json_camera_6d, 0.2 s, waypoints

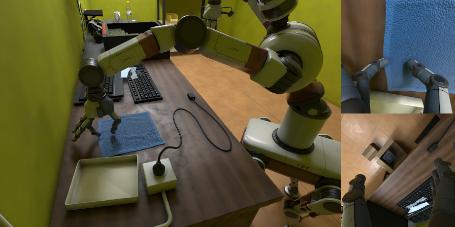R 191 -370 946, -2 81 58, -47 51 -72, 126, tips 0 -75 145, 23 74 147, 0 74 147, -23 74 147. L -242 66 716, -1 81 58, 94 -18 28, 34, tips 0 27 145, 23 -103 129, 0 -25 147, -23 -103 129. Camera 504, 2 -81 -58
{"right": {"position": [0.191, -0.370, 0.946], "rotation": [0.881, 0.289, -0.374, -0.473, 0.506, -0.721], "gripper": 0.126, "thumb": [0.000, -0.075, 0.145], "index": [0.023, 0.074, 0.147], "middle": [0.000, 0.074, 0.147], "ring": [-0.023, 0.074, 0.147]}, "left": {"position": [-0.242, 0.066, 0.716], "rotation": [-0.328, -0.553, 0.766, 0.944, -0.179, 0.276], "gripper": 0.034, "thumb": [0.000, 0.027, 0.145], "index": [0.023, -0.103, 0.129], "middle": [0.000, -0.025, 0.147], "ring": [-0.023, -0.103, 0.129]}}

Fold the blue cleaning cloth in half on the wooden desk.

{"right": {"position": [0.191, -0.370, 0.947], "rotation": [0.881, 0.289, -0.375, -0.473, 0.506, -0.721], "gripper": 0.126, "thumb": [0.000, -0.075, 0.145], "index": [0.023, 0.074, 0.147], "middle": [0.000, 0.074, 0.147], "ring": [-0.023, 0.074, 0.147]}, "left": {"position": [-0.241, 0.070, 0.720], "rotation": [-0.333, -0.552, 0.764, 0.943, -0.179, 0.281], "gripper": 0.034, "thumb": [0.000, 0.027, 0.144], "index": [0.023, -0.103, 0.129], "middle": [0.000, -0.025, 0.147], "ring": [-0.023, -0.103, 0.129]}}
